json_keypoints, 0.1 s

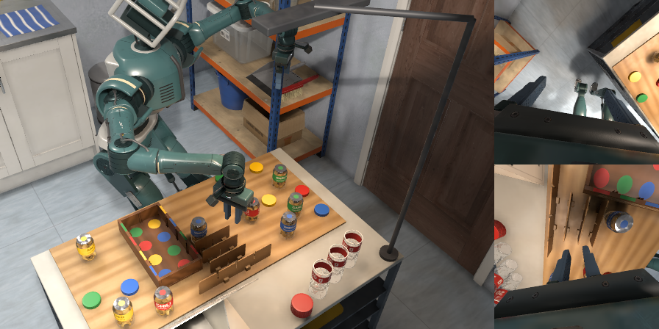R 509 -417 174, 1 1 -100, -98 18 0, 24. L 461 264 253, 0 0 -100, 0 -100 0, 110. Base. Camera 842 -1372 1292, -22 71 -67, 94 33 4
{"right": {"points": [508.0, -418.0, 294.4, 530.1, -421.0, 174.5, 487.3, -413.1, 174.4]}, "left": {"points": [460.8, 264.0, 372.6, 461.1, 198.9, 252.7, 460.7, 328.9, 252.6]}, "base": [0.0, 0.0, 0.000]}

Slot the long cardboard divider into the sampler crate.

{"right": {"points": [534.1, -461.4, 272.5, 555.1, -470.0, 152.6, 515.7, -451.5, 152.3]}, "left": {"points": [460.9, 264.1, 372.4, 461.1, 199.1, 252.5, 460.8, 329.1, 252.4]}, "base": [-0.2, 0.1, 0.000]}
